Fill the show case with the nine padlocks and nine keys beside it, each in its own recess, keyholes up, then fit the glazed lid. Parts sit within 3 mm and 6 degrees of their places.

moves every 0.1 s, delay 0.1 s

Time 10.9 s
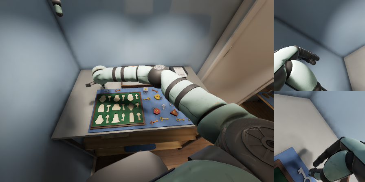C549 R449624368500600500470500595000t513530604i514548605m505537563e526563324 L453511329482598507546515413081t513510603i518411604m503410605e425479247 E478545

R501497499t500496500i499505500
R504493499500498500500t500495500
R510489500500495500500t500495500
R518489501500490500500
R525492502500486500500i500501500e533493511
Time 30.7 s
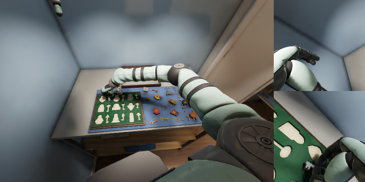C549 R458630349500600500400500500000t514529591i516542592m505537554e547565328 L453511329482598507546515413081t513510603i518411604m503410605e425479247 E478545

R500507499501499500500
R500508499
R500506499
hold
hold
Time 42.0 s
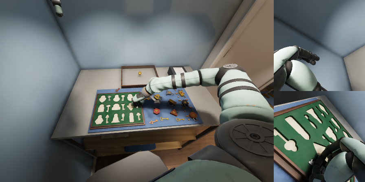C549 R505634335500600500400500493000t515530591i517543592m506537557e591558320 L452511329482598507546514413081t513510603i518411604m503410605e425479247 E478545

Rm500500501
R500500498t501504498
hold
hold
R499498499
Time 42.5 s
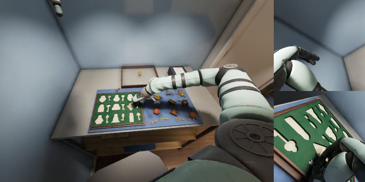C549 R505634335500600500400500495000t515530591i516543592m506537557e591558320 L452511329482598507546515413081t513510603i518411604m503410605e425479247 E478545

hold
hold
hold
Rt500502499i500499499
Rt500501500i500499500
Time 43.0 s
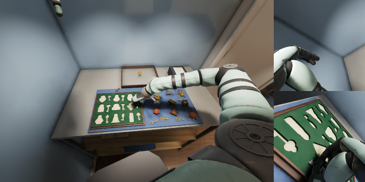C549 R505634335500600500400500495000t515530591i516543592m506537557e591558320 L452511329482598507546515413081t513510603i518411604m503410605e425479247 E478545

Rt500499500i500501500
R500499498t500498500i500502500
Rt500497500i500503500
Rt500496500i500503501
Rt500493501i499510500m500500502
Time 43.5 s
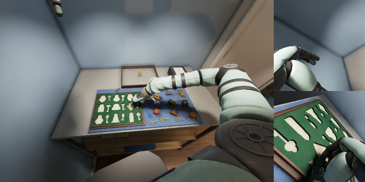C549 R505634335500600500400500495000t515528591i516545592m506537557e591558320 L452511329482598507546515413081t513510603i518411604m503410605e425479247 E478545

Rt500495500i498511500m500500503
Rt500498500i498510500m500500504
Ri499504500
Rt500503500i500499500m500500503
Rt500502499i500497499m500500501
Rt500504498i501495498m500500498
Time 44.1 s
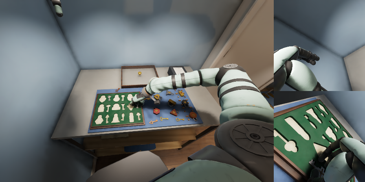C549 R505634335500600500400500495010t515524591i514555591m506537561e591558320 L452511329482598507546515413081t513510603i518411604m503410605e424479247 E478545

Ri501496499
Rm500500497
Rt500497501i500502501m499500502
Rt500500501i500499500
R499494499t500494501i499507501m500500503
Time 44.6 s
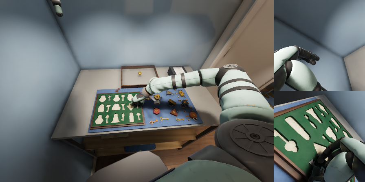C549 R505634335500600500400500495005t515526590i515551591m505536560e591558320 L452511329482598507546515413081t513510603i518411604m503410605e425479247 E478545

R499488499
R501479499501502500500
R502470500501505500500
R504470503500512500500
R508478507499522500500
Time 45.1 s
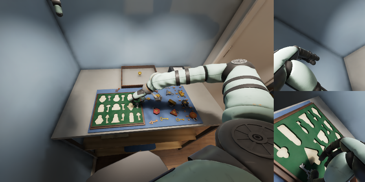C549 R506625336500600501400500501013t515521590i515558591m505536562e593552319 L452511329482598507546514413081t513510603i518411604m503410605e425479247 E478545

R512487510500529500500
R513494511500532500500
R513498511500533500500
R513499511500534500500
R513498511500534500500
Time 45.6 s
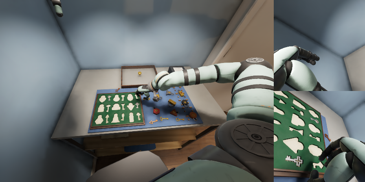C549 R513620342500600500416500554014t515521590i515558591m505536562e599548315 L452511329482598507546514413081t513510603i518411604m503410605e424479247 E478545

R512498511501534500500
R512499511501533500500
R513501511500533500500
R511505509500529499500
R508510507500523499500
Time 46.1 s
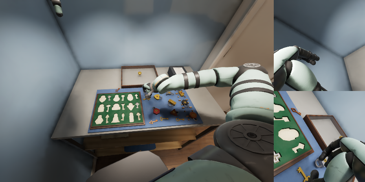C549 R520620348499600500459500591014t515521590i515558591m505536562e600553314 L452511329482598507546515413081t513510603i518411604m503410605e424479247 E478545

R506513504500516499500
R503513501500509499500
R501510500
R500504499501501500500
hold
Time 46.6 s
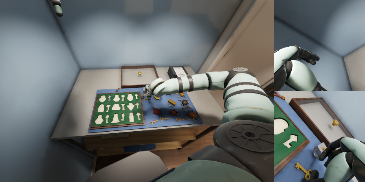C549 R523627351500600500484500599014t515521590i515558591m505536562e597559316 L452511329482598507546514413081t513510603i518411604m503410605e425479247 E478545

R500498498500500500500
hold
hold
R499506499t500505500i500495500
R499513500
R500516500i500495500e494508502
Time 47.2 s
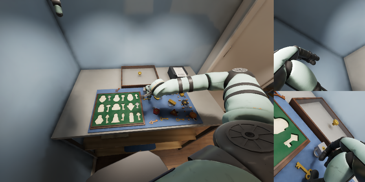C549 R523629351500600500484500599012t515522590i514557591m505536562e596560316 L452511329482598507546515413081t513510603i518411604m503410605e424479247 E478545

R500515499i501495500
R499512499t500501500i501495500
R499509498t500502500i501495500
R500504499t500502500i500495500
R500500499t500503500i500495500
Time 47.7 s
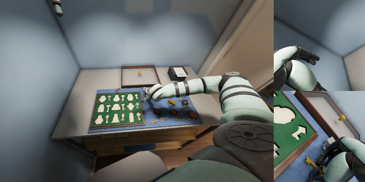C549 R522636351500600500484500599004t515526590i515549592m505536562e595564316 L452511329482598507546514413081t513510603i518411604m503410605e424479247 E478545

Rt500503500i500495500
Rt500504500
Rt500504500i500499500
Rt500501499i500498498
Rt501503498i501496497m500500498
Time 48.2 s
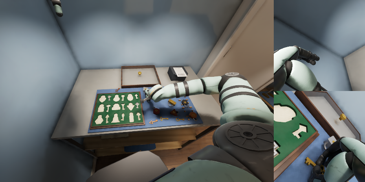C549 R523637351500600500484500599000t515530591i516544592m505536562e595564316 L452511329482598507546515413081t513510603i518411604m503410605e424479247 E478545

Rm500500497
Ri501495498
Rm500500497
hold
R499493498t500504498m500500497
R499485498
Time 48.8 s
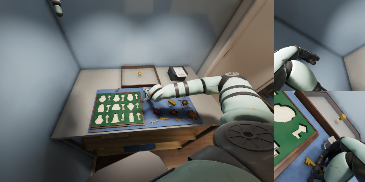C549 R523637351500600500484500599000t515530590i516543592m506537558e595564316 L452511329482598507546514413081t513510603i518411604m503410605e424479247 E478545

R500475499
R500469498500498499500m500500498
R496469492500492500500
R493473485500484500500
R491482481500478500500
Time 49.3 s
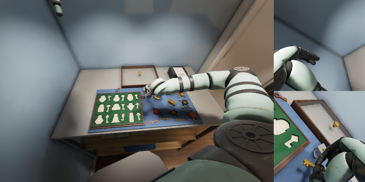C549 R522625350500600500479500598000t515530590i516543592m506537555e598557316 L452511329482598507546514413081t513510603i518411604m503410605e425479247 E478545

R490491478500475500500
R490496477500474500500
R489498477499474500500
R489499477499474500500
R489499477500473500500e500493500
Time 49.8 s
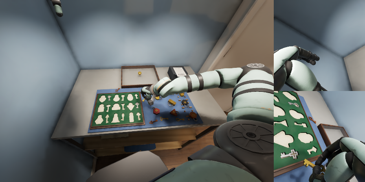C549 R517620340500600501441500581000t515530590i516543592m506537555e602552313 L452511329482598507546515413081t513510603i518411604m503410605e424479247 E478545

R489499477500473500500e498491502
R490499476499473500500
R490499476499474500500
R489500477499474500500
R490503478499475500500
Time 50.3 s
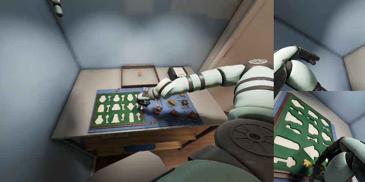C549 R511620327500600501408500538000t515530590i516543592m506537555e601549314 L452511329482598507546515413081t513510603i518411604m503410605e424479247 E478545

R491507480500477500500
R492514484500482500500
R495519490499489500500
R498518494500495500500
R499513497
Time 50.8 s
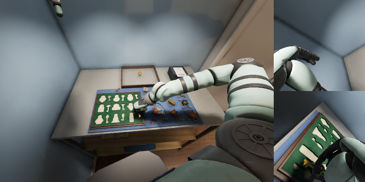C549 R507626318500600500400500503000t515530590i516543592m506537555e596551318 L452511329482598507546515413081t513510603i518411604m503410605e425479247 E478545

R500506498500500500500
hold
hold
hold
R498500499
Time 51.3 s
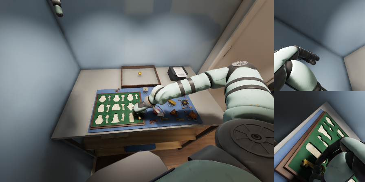C549 R507631318500600500400500501000t515530590i516543592m506537555e595553318 L452511329482598507546515413081t513510603i518411604m503410605e424479247 E478545

R498503500500501500500
R499505500
R500505499
R500505498
R499504498
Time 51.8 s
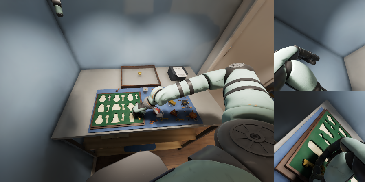C549 R507633318500600500400500502000t515530590i516543592m506537555e595555318 L452511329482598507546514413081t513510603i518411604m503410605e424479247 E478545

R499502499
hold
hold
hold
Rt501502499i500498499
